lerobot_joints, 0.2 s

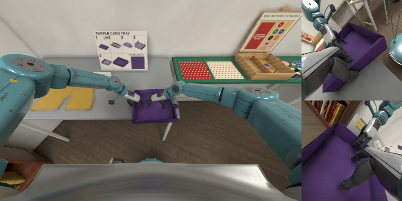R joints 68 24 -96 73 95 -35 -39, 486 -37 17, 1 1 -100, 22 98 2, 85, tips 15 -3 125, 21 97 126, 4 97 125. L joints 90 23 -131 73 -32 28 100, 483 106 24, 0 5 -100, -3 100 5, 20, tips 15 -31 124, 22 -66 125, 5 -66 125. Torso joints 355. Base. Head 0 55. Camera 122 1 600, 57 0 -82, 0 -100 0
{"right_j1.pos": 68.5, "right_j2.pos": 24.0, "right_j3.pos": -95.6, "right_j4.pos": 73.2, "right_j5.pos": 94.8, "right_j6.pos": -34.8, "right_j7.pos": -39.4, "right_grip.pos": 89, "right_thumb_x.pos": 15.0, "right_thumb_y.pos": -3.2, "right_thumb_z.pos": 124.7, "right_index_x.pos": 20.8, "right_index_y.pos": 97.2, "right_index_z.pos": 125.6, "right_middle_x.pos": 3.7, "right_middle_y.pos": 97.2, "right_middle_z.pos": 125.3, "left_j1.pos": 89.9, "left_j2.pos": 22.8, "left_j3.pos": -131.3, "left_j4.pos": 73.0, "left_j5.pos": -31.7, "left_j6.pos": 28.3, "left_j7.pos": 100.1, "left_grip.pos": 21, "left_thumb_x.pos": 15.3, "left_thumb_y.pos": -30.9, "left_thumb_z.pos": 124.1, "left_index_x.pos": 21.9, "left_index_y.pos": -66.4, "left_index_z.pos": 125.0, "left_middle_x.pos": 4.8, "left_middle_y.pos": -66.3, "left_middle_z.pos": 125.0, "t1.pos": 355.0, "forward.pos": 0.0, "left.pos": 0.0, "turn_left.pos": 0.0, "pan.pos": 0.0, "tilt.pos": 55.1}

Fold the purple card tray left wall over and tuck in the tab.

{"right_j1.pos": 67.0, "right_j2.pos": 24.0, "right_j3.pos": -95.2, "right_j4.pos": 71.8, "right_j5.pos": 95.8, "right_j6.pos": -34.4, "right_j7.pos": -41.8, "right_grip.pos": 89, "right_thumb_x.pos": 14.6, "right_thumb_y.pos": -3.0, "right_thumb_z.pos": 124.8, "right_index_x.pos": 20.8, "right_index_y.pos": 96.6, "right_index_z.pos": 125.6, "right_middle_x.pos": 3.4, "right_middle_y.pos": 98.3, "right_middle_z.pos": 125.8, "left_j1.pos": 90.8, "left_j2.pos": 20.2, "left_j3.pos": -132.8, "left_j4.pos": 72.1, "left_j5.pos": -35.0, "left_j6.pos": 28.6, "left_j7.pos": 105.5, "left_grip.pos": 6, "left_thumb_x.pos": 15.4, "left_thumb_y.pos": -35.8, "left_thumb_z.pos": 122.9, "left_index_x.pos": 22.0, "left_index_y.pos": -65.1, "left_index_z.pos": 124.7, "left_middle_x.pos": 4.9, "left_middle_y.pos": -65.4, "left_middle_z.pos": 124.9, "t1.pos": 354.2, "forward.pos": 0.2, "left.pos": -0.2, "turn_left.pos": 0.0, "pan.pos": 0.0, "tilt.pos": 55.1}
